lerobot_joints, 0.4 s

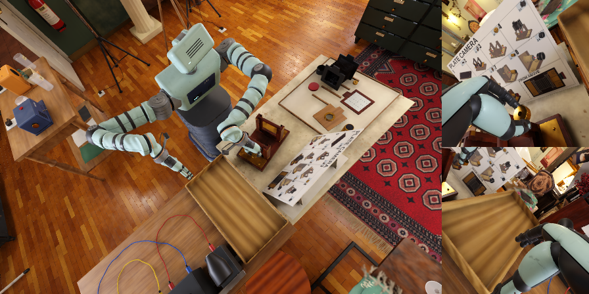R joints 111 120 -73 130 -103 74 -170, 458 -343 253, 0 0 -100, 99 17 0, 81, tips 13 -10 103, 18 89 104, 3 90 105. L joints 123 21 -83 73 113 -122 148, 602 -58 187, -1 1 -100, -85 -52 1, 9, tips 13 -25 104, 13 -57 105, 6 -38 52. Torso joints 109. Base. Camera 872 -261 1037, -43 12 -89, 63 75 -20
{"right_j1.pos": 110.7, "right_j2.pos": 119.6, "right_j3.pos": -73.3, "right_j4.pos": 130.5, "right_j5.pos": -103.3, "right_j6.pos": 74.1, "right_j7.pos": -169.5, "right_grip.pos": 100, "right_thumb_x.pos": 12.6, "right_thumb_y.pos": -10.3, "right_thumb_z.pos": 103.3, "right_index_x.pos": 17.8, "right_index_y.pos": 89.0, "right_index_z.pos": 104.3, "right_middle_x.pos": 3.4, "right_middle_y.pos": 89.6, "right_middle_z.pos": 105.3, "left_j1.pos": 123.0, "left_j2.pos": 21.4, "left_j3.pos": -82.6, "left_j4.pos": 72.8, "left_j5.pos": 113.0, "left_j6.pos": -121.5, "left_j7.pos": 148.3, "left_grip.pos": 12, "left_thumb_x.pos": 13.2, "left_thumb_y.pos": -25.2, "left_thumb_z.pos": 104.2, "left_index_x.pos": 13.2, "left_index_y.pos": -56.6, "left_index_z.pos": 105.2, "left_middle_x.pos": 5.5, "left_middle_y.pos": -37.8, "left_middle_z.pos": 52.3, "t1.pos": 109.2, "forward.pos": 0.0, "left.pos": 0.0, "turn_left.pos": 0.0}

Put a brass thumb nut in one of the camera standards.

{"right_j1.pos": 110.8, "right_j2.pos": 119.6, "right_j3.pos": -73.3, "right_j4.pos": 130.5, "right_j5.pos": -103.2, "right_j6.pos": 74.1, "right_j7.pos": -169.6, "right_grip.pos": 100, "right_thumb_x.pos": 12.6, "right_thumb_y.pos": -10.3, "right_thumb_z.pos": 103.3, "right_index_x.pos": 17.8, "right_index_y.pos": 89.0, "right_index_z.pos": 104.3, "right_middle_x.pos": 3.4, "right_middle_y.pos": 89.6, "right_middle_z.pos": 105.3, "left_j1.pos": 114.2, "left_j2.pos": 17.4, "left_j3.pos": -86.3, "left_j4.pos": 71.8, "left_j5.pos": 101.5, "left_j6.pos": -113.7, "left_j7.pos": 149.4, "left_grip.pos": 0, "left_thumb_x.pos": 14.5, "left_thumb_y.pos": -38.2, "left_thumb_z.pos": 100.2, "left_index_x.pos": 14.9, "left_index_y.pos": -43.1, "left_index_z.pos": 101.3, "left_middle_x.pos": 5.5, "left_middle_y.pos": -37.9, "left_middle_z.pos": 52.2, "t1.pos": 109.2, "forward.pos": 0.0, "left.pos": -0.2, "turn_left.pos": 0.0}
